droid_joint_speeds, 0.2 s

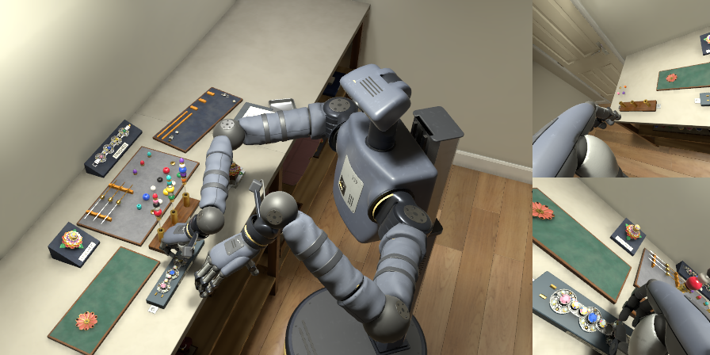R joints 85 12 -95 82 49 -96 109, 612 -43 51, 3 -2 -100, 79 -61 3, 0, tips 18 35 106, 18 57 108, 7 44 65, -10 42 58, -22 41 53. L joints 110 57 -68 97 82 -99 38, 531 300 374, 0 0 -100, -100 0 0, 96, tips 15 12 123, 21 -106 124, 4 -106 125, -13 -107 122, -28 -104 102. Torso joints 656. Base. Camera 676 1073 1420, -20 -69 -69, -96 27 1

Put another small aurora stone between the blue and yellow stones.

[-0.01, 0.00, 0.00, 0.00, -0.01, 0.01, 0.01, 1.00, 0.000, 0.000, 0.000, 0.000, 0.000, 0.000, 0.000, 0.000, 0.005, 0.001, 0.000, 0.006, -0.004, 0.000, 0.005, 0.00, 0.00, 0.00, 0.00, 0.00, 0.00, 0.00, 0.00, 0.000, 0.000, 0.000, 0.000, 0.000, 0.000, 0.000, 0.000, 0.000, 0.000, 0.000, 0.000, 0.000, 0.000, 0.000, 0.000, 0.000, 0.000, 0.00]
